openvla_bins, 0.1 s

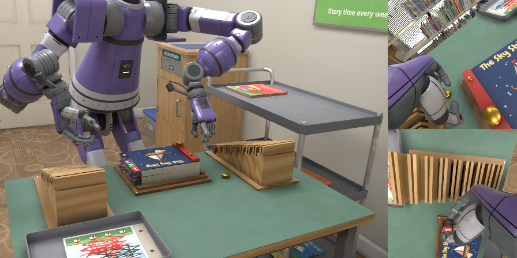R -273 13 1069, 89 45 10, -46 84 30, 28, tips 15 26 125, 21 68 126, 4 69 125, -12 69 121. L 19 40 1275, -4 95 32, -43 -30 85, 21, tips 17 -22 106, 17 -72 108, 6 -44 74, -10 -41 65. Base. Camera 538, 4 -95 -31

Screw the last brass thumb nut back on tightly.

128 128 128 128 128 128 75 128 128 128 128 128 128 128 128 128 128 128 128 145 132 120 127 122 127 56 128 128 128 128 128 128 128 128 128 128 128 128 128 128 128
